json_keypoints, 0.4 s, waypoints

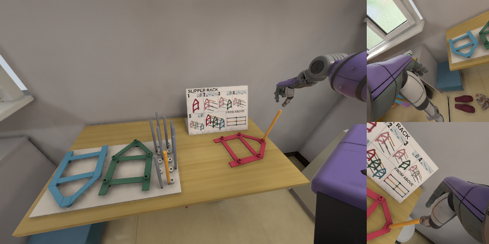R 337 -741 283, -6 -20 -98, 93 -38 2, 13, tips 15 27 125, 15 67 126, 7 44 74, -10 40 66. L 295 456 366, 0 0 -100, -100 0 0, 96, tips 15 12 123, 21 -106 124, 4 -106 125, -13 -107 122. Base. Head -34 38. Camera 139 -48 590, 65 -44 -62, -56 -83 0
{"right": {"points": [344.3, -717.4, 400.0, 321.6, -734.8, 282.3, 352.1, -747.2, 282.8], "thumb": [15.1, 27.3, 124.7], "index": [15.0, 66.9, 125.8], "middle": [6.5, 43.6, 73.9], "ring": [-10.0, 40.1, 66.0]}, "left": {"points": [294.4, 456.6, 486.4, 236.8, 456.3, 366.2, 352.8, 456.1, 366.5], "thumb": [15.0, 12.0, 123.1], "index": [21.1, -105.7, 124.2], "middle": [4.0, -106.2, 125.3], "ring": [-12.6, -106.9, 121.5]}, "base": [0.0, 0.0, 0.000], "head": [-0.593, 0.663]}

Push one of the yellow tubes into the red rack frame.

{"right": {"points": [332.8, -755.0, 386.6, 317.7, -748.8, 266.6, 348.2, -761.5, 266.6], "thumb": [15.2, 27.2, 124.7], "index": [14.9, 66.2, 125.8], "middle": [6.5, 43.7, 73.8], "ring": [-10.0, 40.1, 66.1]}, "left": {"points": [294.6, 456.4, 486.4, 236.9, 456.2, 366.3, 352.9, 456.1, 366.5]}, "base": [0.0, -0.2, 0.000]}
